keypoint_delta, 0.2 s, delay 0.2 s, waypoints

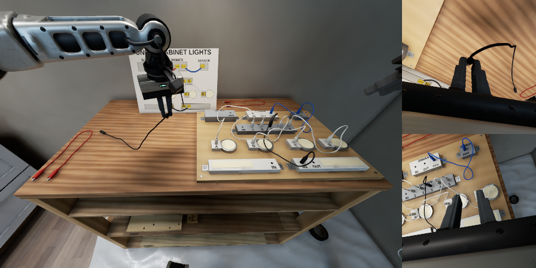R 468 144 342, 4 82 57, 100 0 -7, 26. L -112 234 376, -6 99 13, -92 0 -40, 11. Base. Head 8 41. Camera 399, 0 66 75, 100 0 0

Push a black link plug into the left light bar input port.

R500501500 L604500493538501448517501443 B500500500
